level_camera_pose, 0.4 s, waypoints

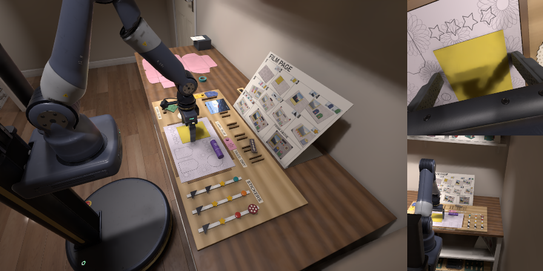R -58 555 575, 0 100 0, -35 0 94, 110. Base. Camera 594, 1 72 70, 100 -1 0
R485639394500600500465500594110 B500500500

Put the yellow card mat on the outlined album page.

R490640396500600500465500594080
